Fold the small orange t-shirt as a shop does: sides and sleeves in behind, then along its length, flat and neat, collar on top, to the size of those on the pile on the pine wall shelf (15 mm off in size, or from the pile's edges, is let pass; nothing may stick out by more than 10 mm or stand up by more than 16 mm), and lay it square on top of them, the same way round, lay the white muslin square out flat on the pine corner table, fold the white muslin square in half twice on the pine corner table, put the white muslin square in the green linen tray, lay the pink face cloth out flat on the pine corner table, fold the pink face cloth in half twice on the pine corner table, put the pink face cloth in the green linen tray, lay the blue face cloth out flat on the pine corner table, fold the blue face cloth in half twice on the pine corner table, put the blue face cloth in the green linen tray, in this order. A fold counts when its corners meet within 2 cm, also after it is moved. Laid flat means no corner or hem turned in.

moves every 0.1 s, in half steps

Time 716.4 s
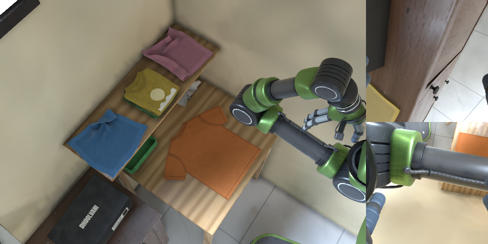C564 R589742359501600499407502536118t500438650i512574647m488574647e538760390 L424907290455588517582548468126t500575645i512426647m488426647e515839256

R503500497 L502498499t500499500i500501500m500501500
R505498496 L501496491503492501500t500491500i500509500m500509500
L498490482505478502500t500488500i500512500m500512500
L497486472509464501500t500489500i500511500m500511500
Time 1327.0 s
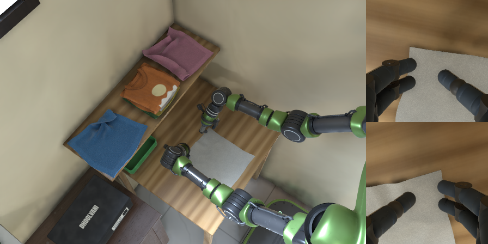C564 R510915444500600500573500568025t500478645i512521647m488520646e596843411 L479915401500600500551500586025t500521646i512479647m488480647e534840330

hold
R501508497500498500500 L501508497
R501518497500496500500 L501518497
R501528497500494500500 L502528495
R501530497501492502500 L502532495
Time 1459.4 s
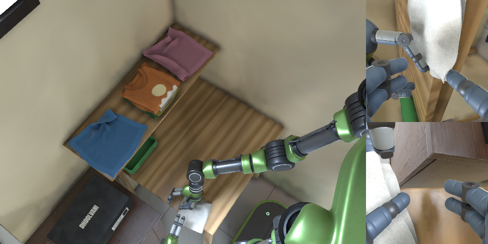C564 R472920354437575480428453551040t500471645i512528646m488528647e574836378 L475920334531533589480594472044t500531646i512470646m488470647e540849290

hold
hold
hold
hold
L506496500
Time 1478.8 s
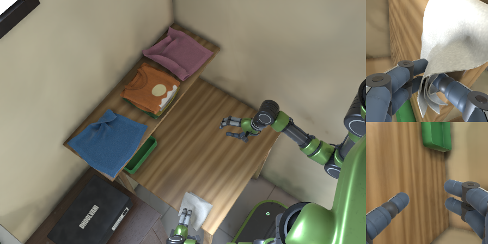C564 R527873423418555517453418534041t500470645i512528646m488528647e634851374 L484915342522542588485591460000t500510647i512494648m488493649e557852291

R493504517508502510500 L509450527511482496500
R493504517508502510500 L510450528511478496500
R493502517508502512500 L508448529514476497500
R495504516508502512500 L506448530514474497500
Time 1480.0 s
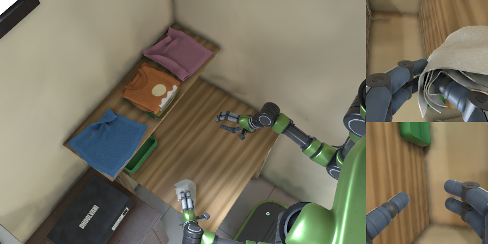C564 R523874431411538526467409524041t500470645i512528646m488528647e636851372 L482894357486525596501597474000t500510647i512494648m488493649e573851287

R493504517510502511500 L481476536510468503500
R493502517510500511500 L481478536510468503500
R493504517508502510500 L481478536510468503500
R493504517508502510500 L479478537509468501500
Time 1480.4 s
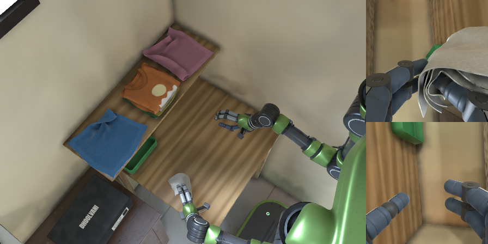C564 R521875435409531528473406519041t500470645i512528646m488528647e636851372 L478891363467520592504598480000t500509647i512494648m488493649e576850284

R493502517508502510500 L479478539509468501500
R493502517508502510500 L479480537509468501500
R493504517508502510500 L478480535510468503500
R493504517508502510500 L479482530508468504500
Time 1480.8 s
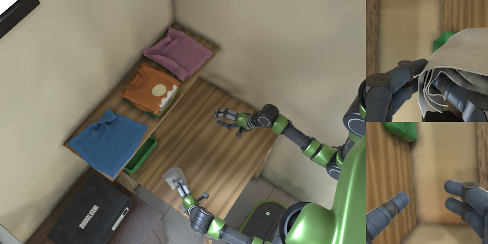C564 R520875438408525530479404516041t500470645i512528646m488528647e636851372 L474888369451516586506599485000t500509647i512494648m488493649e575850282

R493504517508502510500 L477486527506470504500
R493502517508502510500 L475488525505470502500
R493502517510502511500 L474492522505470502500
R493504517510502511500 L474492522505470502500
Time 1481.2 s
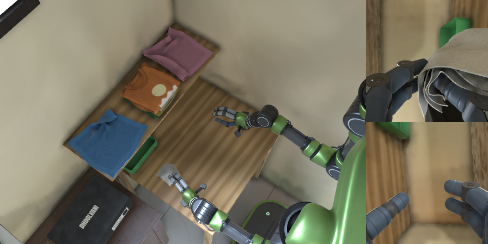C564 R519876441407519532484402512041t500470645i512528646m488528647e636851372 L469886373437513577507599489000t500509647i512494648m488493649e573851282

R493504517508502510500 L474494522503470503500
R493502517508502510500 L474492522503470503500
R493502517508502510500 L473492520503470503500
R494502519508502510500 L473492520503470503500
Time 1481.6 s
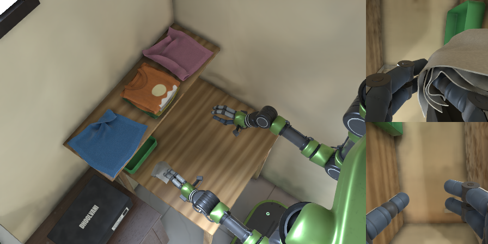C564 R517877443407512533490401508041t500470645i512528646m488528647e635851372 L465885376426510566507599492000t500509647i512494648m488493649e568851283

R494504519508502510500 L471492520503470503500
R493502517508500510500 L471492520505470502500
R493504515508502510500 L473494520505472502500
R496502512 L482494515503478503500
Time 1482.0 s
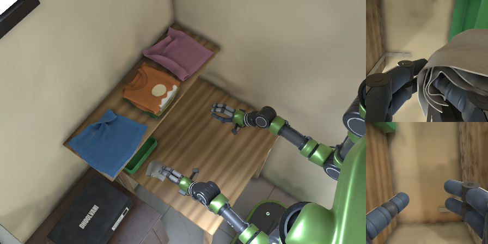C564 R516877446406506534495400504041t500470645i512528646m488528647e634851373 L460884379416508553506600495000t500509647i512494648m488493649e564852287

L490496508
R501498502503500501500
hold
hold
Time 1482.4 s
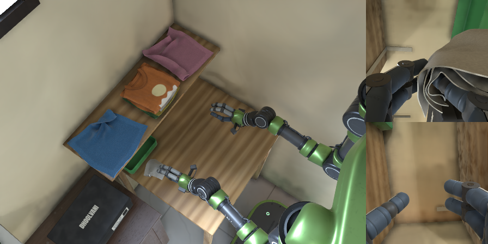C564 R515877448406504535497400502041t500470645i512528646m488528647e633851373 L458884380413507549506600496000t500509647i512494648m488493649e562852289

hold
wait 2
R501500497
R499500496
hold
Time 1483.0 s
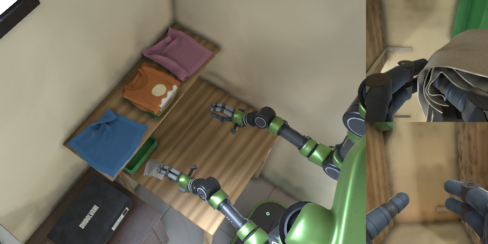C564 R515877447406504535497400502041t500470645i512528646m488528647e633851373 L458884380413507549506600496000t500509647i512494648m488493649e562852289

hold
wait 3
R502496499
Re500510500 Le500510500
Re500516500 Le502516499
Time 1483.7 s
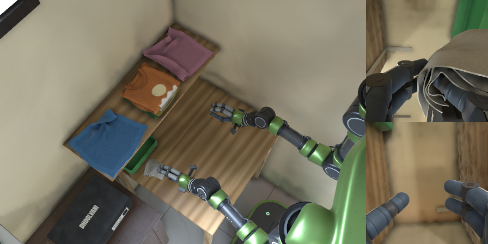C564 R515877447406504535497400502041t500470645i512528646m488528647e633851373 L458884380413507549506600496000t500509647i512494648m488493649e562852289

Re502524499 Le501524497
Re500528500 L502496499e501528497
Re500534500 Le501534497
Re500538500 Le502538499
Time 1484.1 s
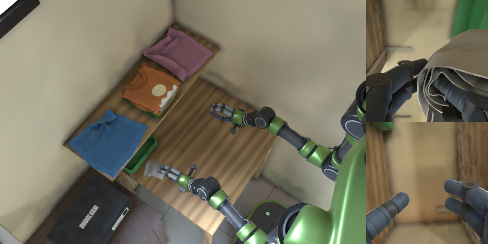C564 R515877447406504535497400502041t500470645i512528646m488528647e633855373 L458884380413507549506600496000t500509647i512494648m488493649e562856289

Re500544500 Le502544499
R501496497e498548501 Le500548500
Re499552503 Le500552500
Re497556503 Le499554503
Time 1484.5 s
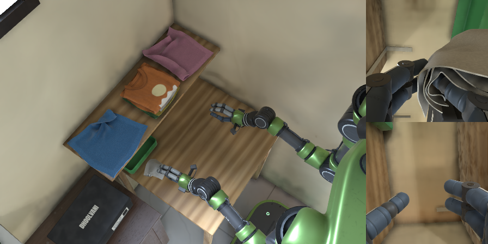C564 R515877447406504535497400502041t500470645i512528646m488528647e633863373 L458884380413507549506600496000t500509647i512494648m488493649e562863289

Re495558504 Le497556503
Re493558504 Le497558503
Re492558507 Le496558506
Re492558507 Le494558506
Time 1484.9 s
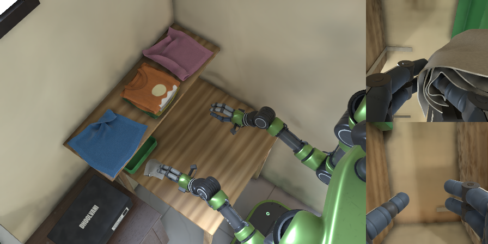C564 R515877447406504535497400502041t500470645i512528646m488528647e633872374 L458884380413507549506600496000t500509647i512494648m488493649e562872289

Re490558508 Le494558508
Re488558508 Le492558509
Re487558511 Le491558510
Re487558511 Le491558511
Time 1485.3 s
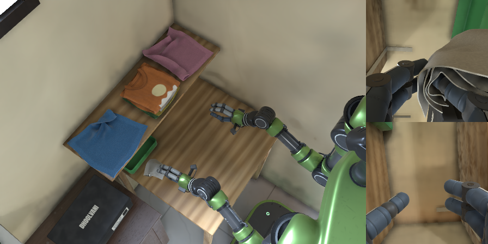C564 R515877447406504535497400502041t500470645i512528646m488528647e631881375 L458884380413507549506600496000t500509647i512494648m488493649e561881290

Re485558511 Le489558512
Re484558514 Le489556512
R502500499e482558515 Le488556515
Re482556515 Le486556515
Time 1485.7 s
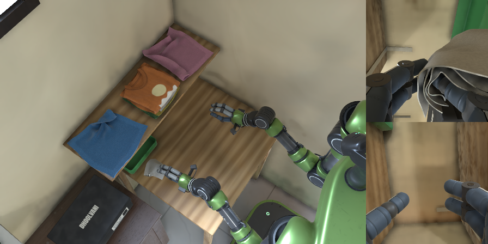C564 R515877447406504535497400502041t500470645i512528646m488528647e629890377 L458884380413507549506600496000t500509647i512494648m488493649e559890292

Re484550514 L501498497e488548515
Re485542511 L501500497e489540512
Re489532510 Le491532510
R501500497
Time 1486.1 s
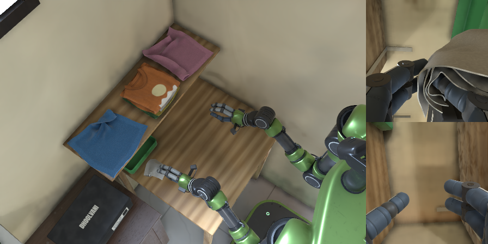C564 R515877447406504535497400502041t500470645i512528646m488528647e626897379 L458884380413507549506600496000t500509647i512494648m488493649e558897294

Re494518506 Le494518506
hold
hold
hold
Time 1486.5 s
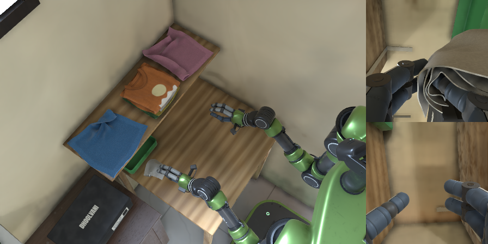C564 R515877447406504535497400502041t500470645i512528646m488528647e625899380 L458883380413507549506600496000t500509647i512494648m488493649e557899295

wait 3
R505500496 L505500496 B502500500
R512500492 L510500492 B505500500
R515500489 L515500489 B509500500
R518500485 L518502485 B510500500
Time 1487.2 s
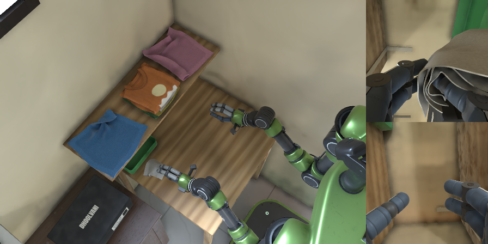C564 R515877447406504535497400502041t500470645i512528646m488528647e625899380 L458884381413507549506600496000t500509647i512494648m488493649e556899295

R516498486 L519500487 B509500500
R515498489 L515498489 B505500500
hold
hold
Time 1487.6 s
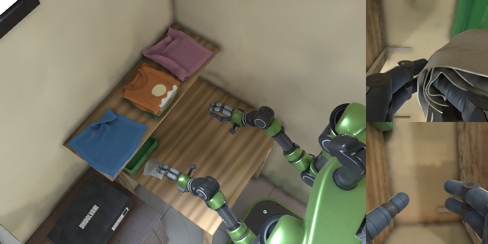C564 R515878447406504535497400502041t500470645i512528646m488528647e625899380 L458884381413507549506600496000t500509647i512494648m488493649e556899294

L505498496
hold
hold
hold
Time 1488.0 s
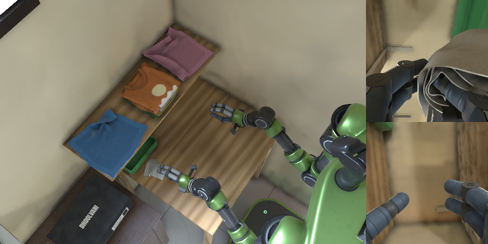C564 R515877447406504535497400502041t500470645i512528646m488528647e625899380 L458884380413507549506600496000t500509647i512494648m488493649e556899294

hold
hold
L494494513503500503500
L486490528504500505500
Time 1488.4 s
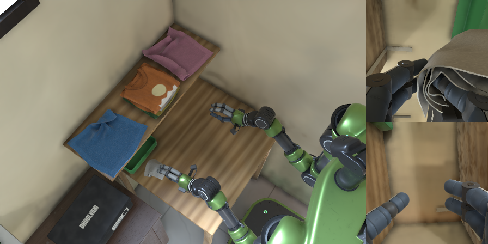C564 R515877447406504535497400502041t500470645i512528646m488528647e625899380 L458884380413507549505600496000t500509647i512494648m488493649e556899294

L479488539505500509500
L477488544505500509500
L477486544507500508500
L476484546507500508500
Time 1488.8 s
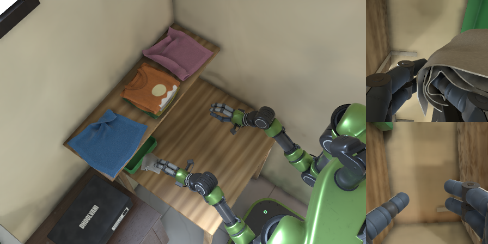C564 R515877447406504535497400502041t500470645i512528646m488528647e625899380 L454882387413501549501600499000t500509647i512494648m488493649e552899299

L476486546507502508500
L474488547505502509500
L469490546504500507500
L465494546504500505500
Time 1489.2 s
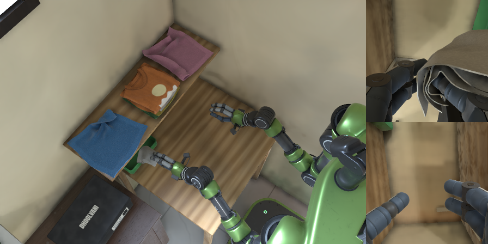C564 R515877447406504535497400502041t500470645i512528646m488528647e625899380 L450880395413496549497600502000t500509647i512494648m488493649e548898304

L461494547
L459498548
L457498546
L457498546
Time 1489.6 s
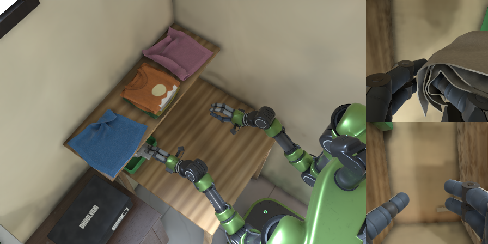C564 R515877447406504535497400502041t500470645i512528646m488528647e625899380 L444879402413494549495600503000t500509647i512494648m488493649e543896311

L457498546
L457498548
L457498548501500502500
L455498549
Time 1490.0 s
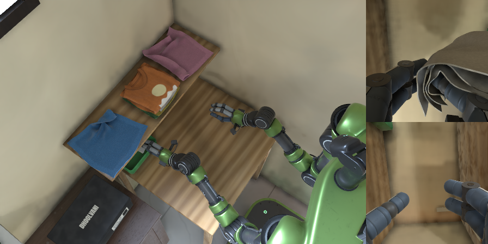C564 R515877447406504535497400502041t500470645i512528646m488528647e625899380 L436879410413494549495600503000t500509647i512494648m488493649e537893318

L455498547
L455498547
L457498546
L459498546
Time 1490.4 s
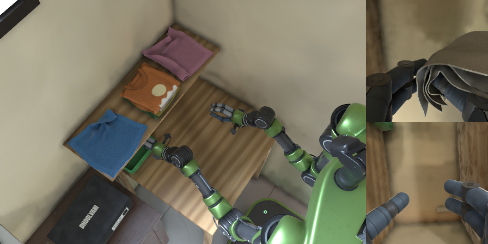C564 R515877447406504535497400502041t500470645i512528646m488528647e625899380 L429879418413493549494600504000t500509647i512494648m488493649e531889325

L460502543
L465508539
L471520533
L481530524499500498500
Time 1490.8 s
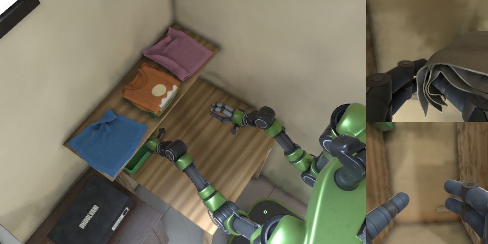C564 R515877447406504535497400502041t500470645i512528646m488528647e625899380 L424880424413493549494600504000t500509647i512494648m488493649e526885331

L488544515
L494550508499500496500
L498556505
L499554504497502497500
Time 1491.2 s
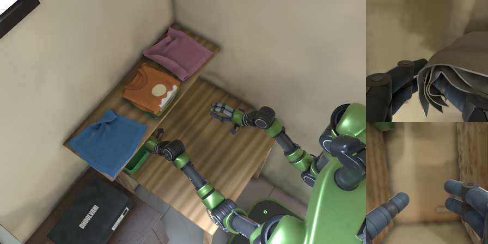C564 R515877447406504535497400502041t500470645i512528646m488528647e625899380 L421888427413495549496600503000t500509647i512494648m488493649e525884333

L501540502
hold
L499508498499500498500
hold
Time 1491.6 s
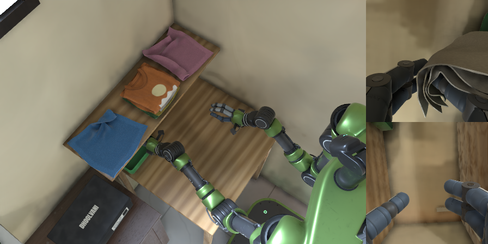C564 R515877447406504535497400502041t500470645i512528646m488528647e625899380 L421894427413496549497600502000t500509647i512494648m488493649e525884333

hold
hold
L502498499
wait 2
L502504499499500498500
L502510499499500496500
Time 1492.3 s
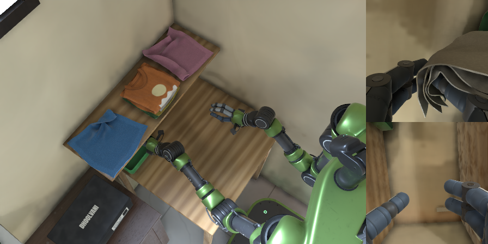C564 R515877447406504535497400502041t500470645i512528646m488528647e625899380 L421894427413497549498600502000t500509647i512494648m488493649e525884333

L502516499496500495500
L502516499496500493500
L500516500496500493500
L500516500495500491500
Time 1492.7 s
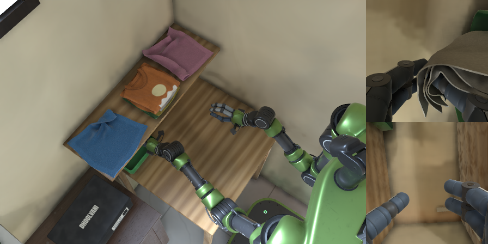C564 R515877447406504535497400502041t500470645i512528646m488528647e625899380 L421897428413501549501600500000t500509647i512494648m488493649e524883333

L499516498492500490500
L499514496492500488500
L498514494489500487500
L496512493489500487500
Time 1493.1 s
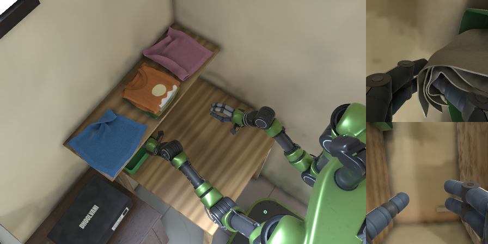C564 R515877447406504535497400502041t500470645i512528646m488528647e625899380 L421899428413507549506600496000t500509647i512494648m488493649e523882334

L496512493489500485500
L496510493490500484500
L493510492490500484500
L495512491488500483500
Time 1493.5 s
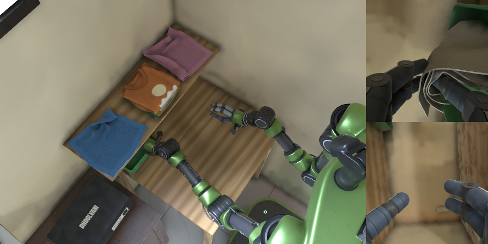C564 R515877447406504535497400502041t500470645i512528646m488528647e625899380 L420902427414517548514599490000t500509647i512494648m488493649e521880336

L492512490488500483500
L492510488488500483500
L491510486488500483500
L490512484488500483500
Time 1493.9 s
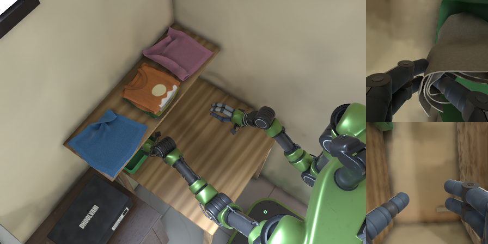C564 R515877447406504535497400502041t500470645i512528646m488528647e625899380 L419904425416529547524596483000t500509647i512494648m488493649e518878337

L490512484488500483500
L490510484488500483500
L491512486488500483500
L491510486488500483500
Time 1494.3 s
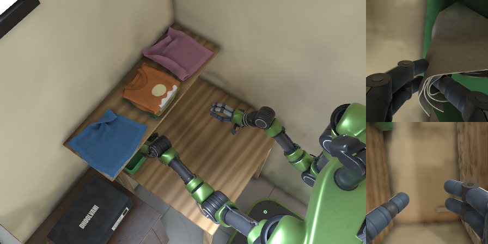C564 R515877447406504535497400502041t500470645i512528646m488528647e625899380 L417907423420539544532592477000t500509647i512494648m488493649e515875339

hold
hold
hold
hold
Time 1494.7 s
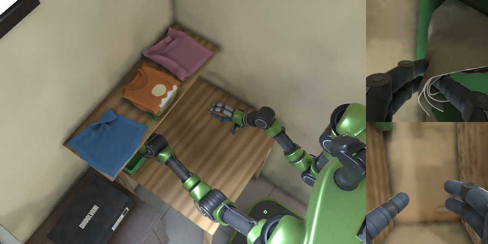C564 R515877447406504535497400502041t500470645i512528646m488528647e625899380 L416908422422545543537589474000t500509647i512494648m488493649e513873340

hold
hold
L501500497
L501498496
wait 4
L499502496499500496500
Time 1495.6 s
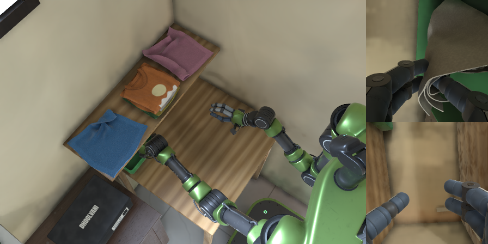C564 R515877447406504535497400502041t500470645i512528646m488528647e625899380 L416908421422545543537589474000t500509647i512494648m488493649e513873340

L497506492495500491500
L496508489492500488500
L496510489489500487500
L496508489489500485500
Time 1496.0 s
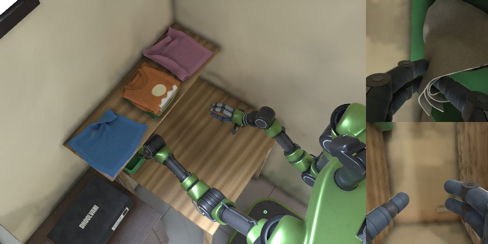C564 R515877447406504535497400502041t500470645i512528646m488528647e625899380 L416909420424551541541586471000t500509647i512494648m488493649e511871341

L496510489489500485500
L496510489490500484500
L496512489490500484500
L498512488489500485500
